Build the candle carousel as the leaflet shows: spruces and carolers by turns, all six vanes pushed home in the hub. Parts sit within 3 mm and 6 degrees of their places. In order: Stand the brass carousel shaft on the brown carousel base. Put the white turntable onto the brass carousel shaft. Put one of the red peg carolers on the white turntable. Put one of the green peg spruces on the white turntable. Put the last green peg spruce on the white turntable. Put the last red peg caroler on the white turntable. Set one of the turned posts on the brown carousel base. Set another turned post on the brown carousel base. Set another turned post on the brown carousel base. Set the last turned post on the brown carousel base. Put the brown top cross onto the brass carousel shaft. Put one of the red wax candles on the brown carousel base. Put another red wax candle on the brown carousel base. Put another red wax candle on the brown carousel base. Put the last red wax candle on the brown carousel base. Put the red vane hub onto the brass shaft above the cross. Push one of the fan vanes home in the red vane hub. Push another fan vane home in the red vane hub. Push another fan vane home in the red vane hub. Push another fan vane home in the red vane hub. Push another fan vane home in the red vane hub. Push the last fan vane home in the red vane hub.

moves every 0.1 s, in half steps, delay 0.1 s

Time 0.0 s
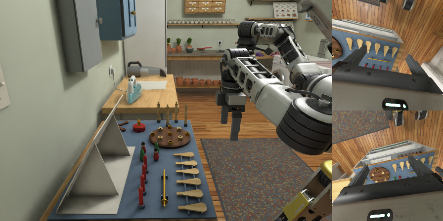C521 R575561474500600500500500400110e629514521 L547579409500600500500500400110e562543341

hold
B500500498
B500500492
B500500483
B500500474
B500500466
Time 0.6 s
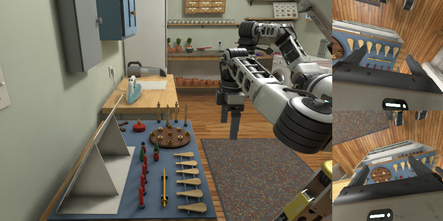C521 R577561475500600500497500400110e632514521 L547579411500600500498500400110e561543343

R502500501 B500500458
L501500503 B500500451
B500500444
B500500438
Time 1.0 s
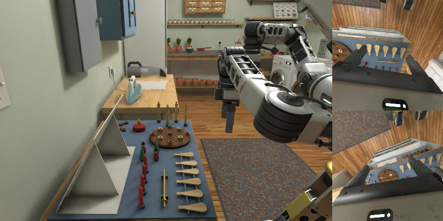C521 R588561485500600500484500401110e652514522 L549579426500600500484500401110e552543359

B500500432
R502500501 B500500427
B500500423
B500500420
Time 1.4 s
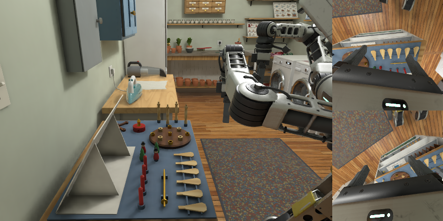C521 R606561495500600500464500407110e677514519 L556579446500600500464500407110e545543380

B500500418
B500500417
B500500416
B500500416
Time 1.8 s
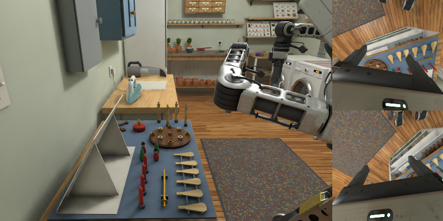C521 R626561502500600500445500417110e697514512 L567579464500600500445500417110e542543399

B500500417
B500500420
B500500423
B500500426
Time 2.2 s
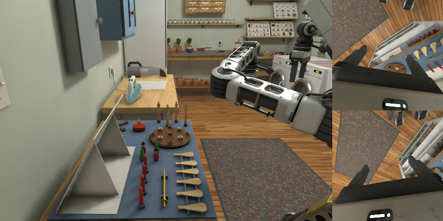C521 R654561504500600500424500435110e727514492 L586579484500600500424500435110e545543431

B500500430
B500500436
B500500443
R499500502 B500500450
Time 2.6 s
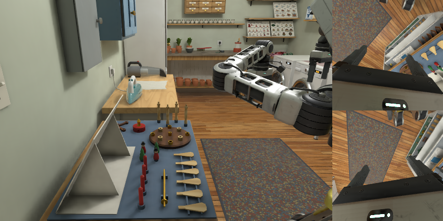C521 R672561502500600500414500449110e740514479 L602579494500600500414500449110e551543446

B500500456
B500500464
R498500499 B500500472
L498500499 B500500481
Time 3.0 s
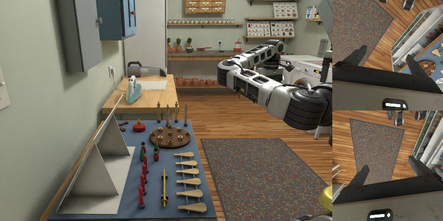C521 R685561498500600500408500461110e749514466 L614579499500600500408500461110e557543459

B500500489
B502500496
B508500500
R499500502 B517500501
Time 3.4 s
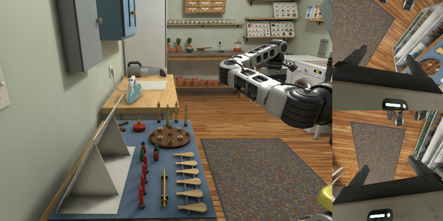C521 R688561497500600500406500465110e751514463 L618579500500600500406500465110e559543463

B528500501
B537500500
B546500500
B553500500
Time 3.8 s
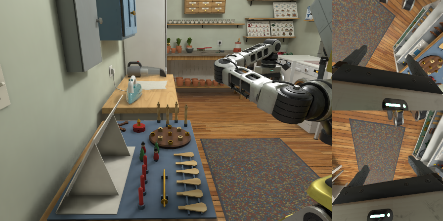C521 R683561509500600500406500465110e745514477 L613579512500600500406500465110e554543477

B559500501
B564500501
B567500500
B569500500
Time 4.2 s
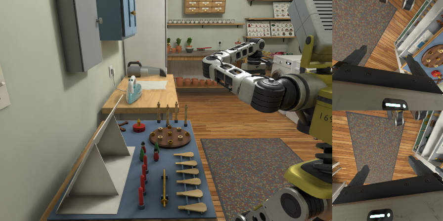C521 R675561530500600500406500465110e738514496 L605579533500600500407500465110e547543495

B570500501
B570500501
B567500500
L500500500 B563500500
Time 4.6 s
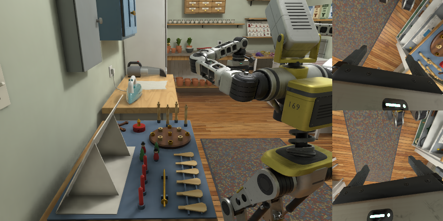C521 R664561558500600500407500464110e728514524 L594579561500600500407500464110e536543523

B558500501
B552500501
B545500500
B536500500
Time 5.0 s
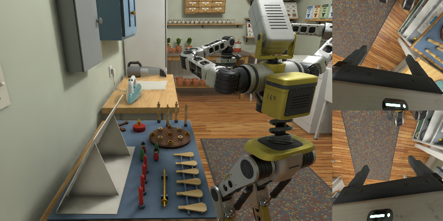C521 R655561582500600500407500464110e719514547 L585579585500600500407500464110e527543546

B527500500
B517500500
B508500501
B501500503
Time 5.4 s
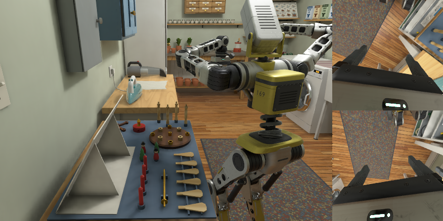C521 R651561594500600500407500464110e714514560 L580579597500600500407500464110e522543558

B499500509
B500500516
B501500523
R497500501 L497500501 B501500530
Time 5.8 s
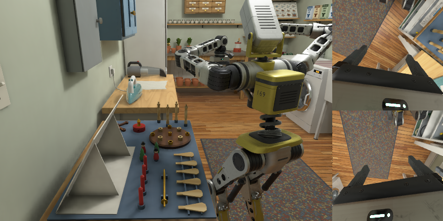C521 R648561594500600500408500461110e711514564 L577579595500600500408500461110e520543554

B500500537
B500500543
B500500549
B500500555
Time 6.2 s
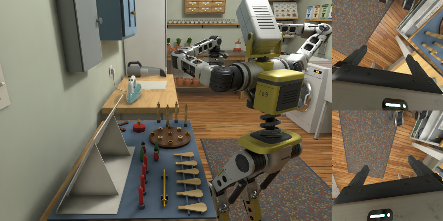C521 R637561598500600500413500451110e703513576 L566579591500600500413500451110e514543542

L498500499 B500500560
R498500499 B500500565
B500500570
B500500574
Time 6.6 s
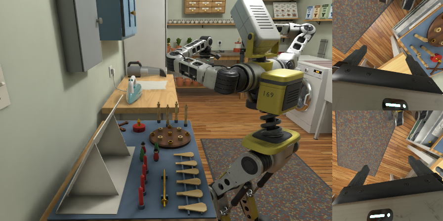C521 R621561601500600500422500438110e691513587 L553579582500600500422500438110e509543528

B500500577
B500500580
B500500583
B500500584
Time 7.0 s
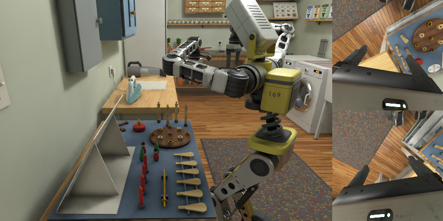C521 R598561600500600500438500422110e669513603 L536579567500600500438500422110e505543504

B500500585
R500500500 B500500586
B500500587
B500500586
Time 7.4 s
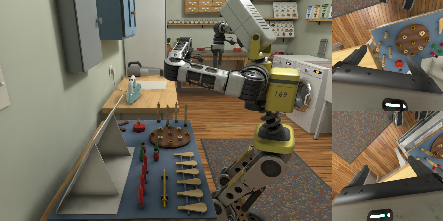C521 R570561592500600500462500407110e634513616 L520579543500600500462500407110e509543471

B500500585
R500500500 B500500583
B500500581
B500500578
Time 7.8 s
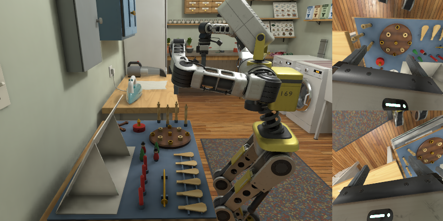C521 R548561579500600500486500401110e605513618 L512579519500600500487500401110e520543447

B500500574
B500500570
B500500566
B500500562
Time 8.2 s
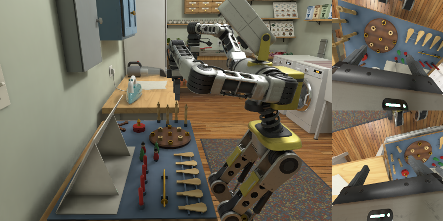C521 R533561564500600500508500400110e580513614 L511579497500600500508500400110e533543429

B500500557
B500500551
B500500545
R501500503 B500500538
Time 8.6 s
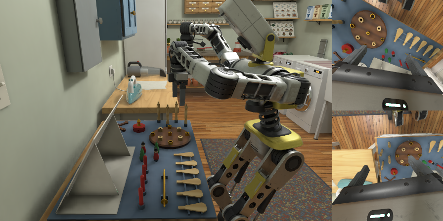C521 R524561550500600500524500403110e563513608 L512579480500600500524500403110e545543417

B500500531
L499500502 B500500525
B500500518
B500500511
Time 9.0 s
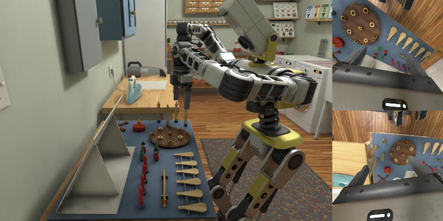C521 R520561542500600500533500406110e555513604 L515579472500600500533500406110e552543412

L501500503
hold
hold
hold
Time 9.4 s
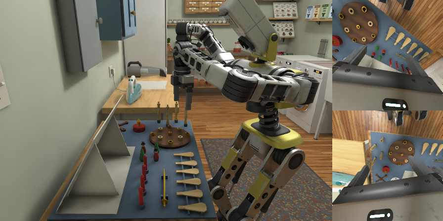C521 R519561541500600500534500406110e554513604 L515579471500600500534500406110e552543412

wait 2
L496500500501500503500
L490500503502502507500
L483500504502504511500
L476500506505506515500e505492493
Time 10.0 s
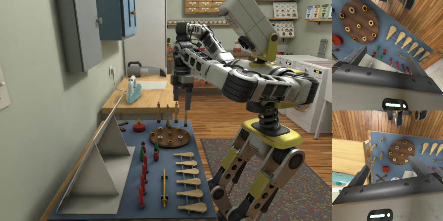C521 R519561541500600500534500406110e554513604 L514579471498600501534501406110e552543412

L467498507506508519500
L460494509505510526500
L455492511506512530500e506494489
L448488513506516534500e509488486
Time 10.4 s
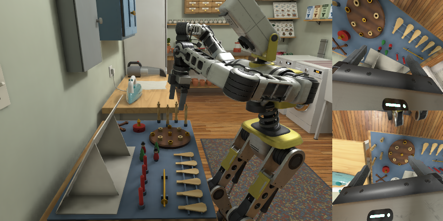C521 R519561541500600500534500406110e554513604 L506578473481598505526510404110e553542410

L444480513507520539500e509490486
L443472515505522543500e510492485
L442466519504526546500e510490485
L441456520502530552500e513486483
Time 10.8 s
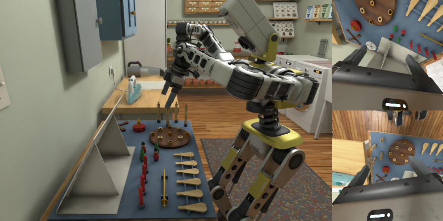C521 R519561541500600500534500406110e554513604 L494574476455588513507518402110e555540408

L446446524498534555500e513488482
L453436527495538558500e513490482
L462430533492542561500e517488479
L475424538488546566500e519486477
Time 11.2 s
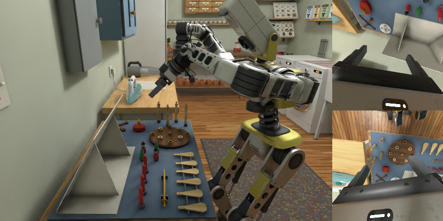C521 R519561541500600500534500406110e554513604 L484563480431568525479514403110e557538405

L491418546485550569500e519488479
L509420548482554570500e519490477
L530422552478556571500e519490477
L547428552474558576500e519494477
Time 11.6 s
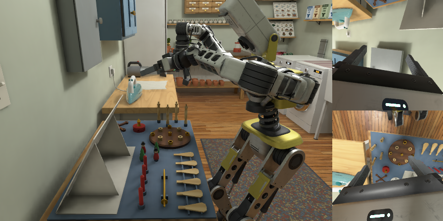C521 R519561541500600500534500406110e554514604 L482547489419534547446483418110e561535401

L558432545466558583500e523496472
L560436527460554594500
L555444506454546605500
L546460485449536611500
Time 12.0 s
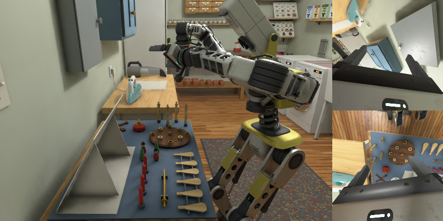C521 R519561541500600500534500406110e554513604 L493532498433504574445430454110e566534396

L537476469446528614500
L529498457444522615500
L525520452440518614500
L520544448437514611500
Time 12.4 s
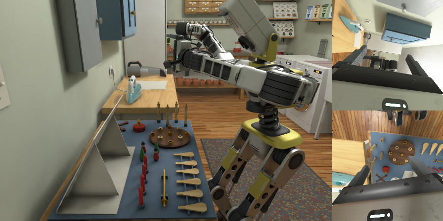C521 R519561541500600500534500406110e554513604 L501527493455491589515401498110e571540388

L516564442433514605500
L508584433428516599500
L504598422425518591500
L497608411422520582500e530532477
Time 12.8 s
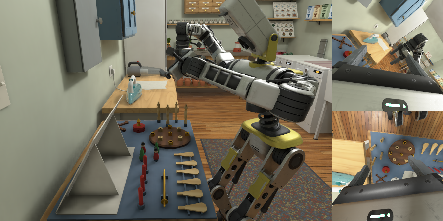C521 R519561541500600500534500406110e554513604 L505542478467512593584458535110e579549381

L495614400420522575500e532534478
Re500500500 L493616388420522564500e533526480
L495614378420524553500e533520480
L498610371420526542500e530516483
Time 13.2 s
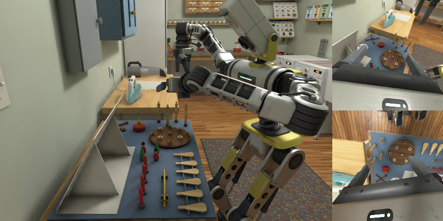C521 R519561541500600500534500406110e554514604 L505566456465548581594525525110e586555377

Re500504500 L502604364421526532500e529516485
L510594361425526523500e530516488
Re499500502 L517580359428526515500e528514489
L523570361433526507500e530512490
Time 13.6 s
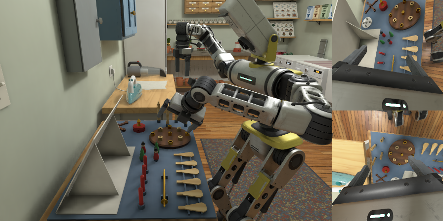C521 R519561541500600500534500406110e554514604 L506585431465575555587548491110e591558374

L529560368438524500500e524512492
L534548376445520494500e522510493
L537538386450518490500e522506493
L537528396457516488500e519504494
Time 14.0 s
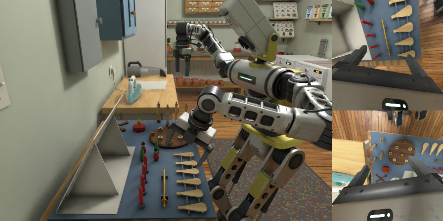C521 R519561541500600500534500406110e554514604 L514599399473594519582533453110e598561372

L537522409464514487500e517506496
L534516421469512486500e514504497
L531510435475510488500e514502497
L527506450480506490500e510500497
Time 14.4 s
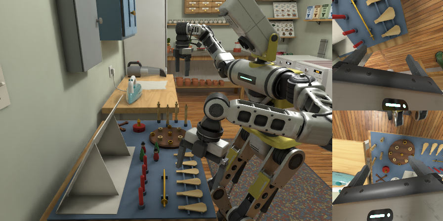C521 R519561541500600500534500406110e554514604 L522604380483599496578511439110e602562371

L521504461484504492500e507502498
L514502473489504494500e504504500
L507502488495502496500
L503502497
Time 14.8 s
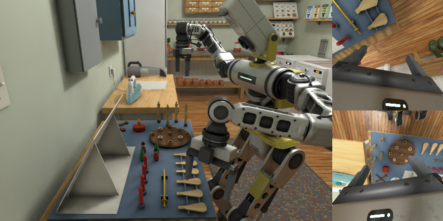C521 R519561541500600500534500406110e554514604 L526605373488598488576501436110e603562371

hold
hold
L491508514497494501460
L478516530493486502460
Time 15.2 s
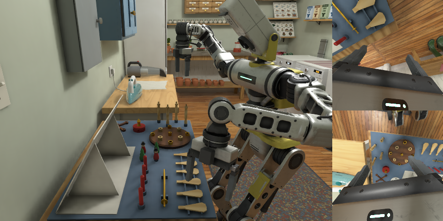C521 R519561541500600500534500406110e554514604 L526605373489598487577500436110e603562371

L465526547488478504460
L458532559485472505460
L454538566485468505463
L452540570485466507500
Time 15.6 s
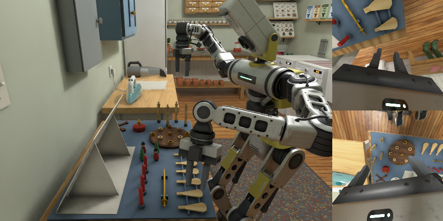C521 R519561541500600500534500406110e554514604 L517612385490596474588497453028e590566376

L452538570485466507500
L453538568485466507500
L453538568485468507500
L452538570485468507500
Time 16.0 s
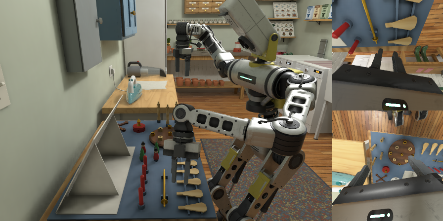C521 R519561541500600500534500406110e554514604 L508619398493593463597497474028e577570383

L456536567485468507500
L460532562485470505500
L470524546490478505500
L479516533492486503500
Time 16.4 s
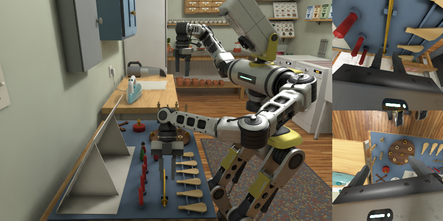C521 R519561541500600500534500406110e554514604 L498627412500587451600499498028e560575402

L490508515
hold
hold
hold
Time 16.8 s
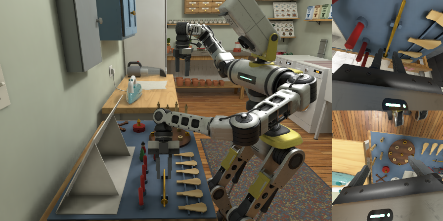C521 R519561541500600500534500406110e554514604 L496628414501586450600500501028e558576405

hold
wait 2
L501520498
L501540498
L501548498
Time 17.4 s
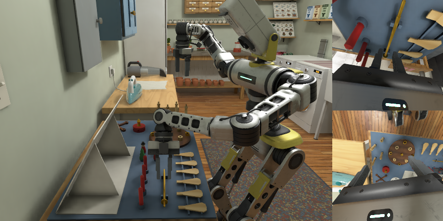C521 R519561541500600500534500406110e554514604 L497631414501586450600500501028e558577406

L501540498
L500522500
hold
hold
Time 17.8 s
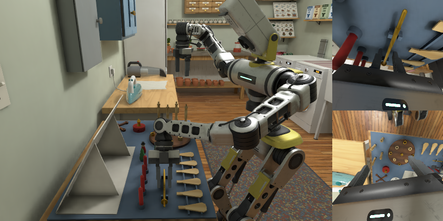C521 R519561541500600500534500406110e554514604 L497637414501586450600500501028e559580407

hold
L500500500500500500472
hold
hold
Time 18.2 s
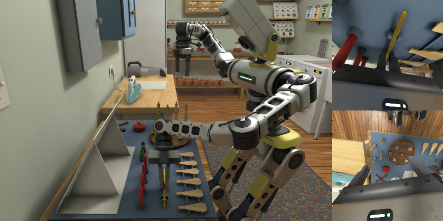C521 R519561541500600500534500406110e554514604 L497637414500586450600500501007e559580407

hold
L500488500
L500468500
L500448504502500501500
L502440518506500500500
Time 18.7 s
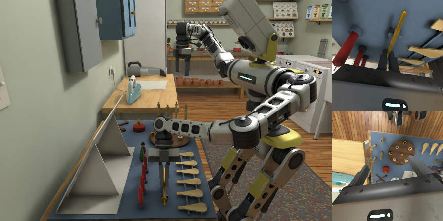C521 R519561541500600500534500406110e554514604 L497634414500587450600500501007e559578406

L502444539517500500500e494470493
L506458564530500499500e493474497
L508468580537500499500
L508470586539500498500e497488501
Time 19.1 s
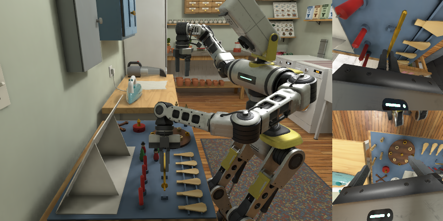C521 R519561541500600500534500406110e554514604 L497623424500593464600500501007e558572404

L507470588541500498500e495486502
L507468590540500500500
L507466588540500500500
L507466588541500498500
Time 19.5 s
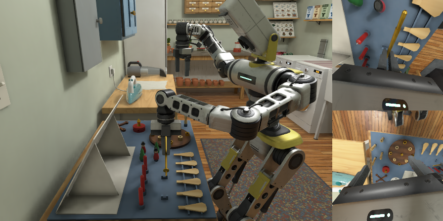C521 R519561541500600500534500406110e554514604 L499616443500600493600500500007e557571405

L508466586541500498500
L507466588540500500500
L507466588540500500500
L508464586539500498500
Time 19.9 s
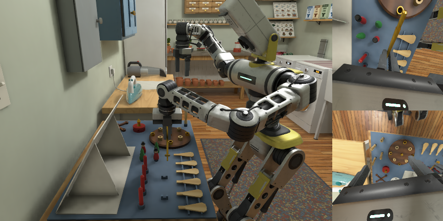C521 R519561541500600500534500406110e554514604 L500610459500598519600500500007e556573407

L508464586539500498500
L508466586540500500500
L508472586540498500500
L506480586541500498500
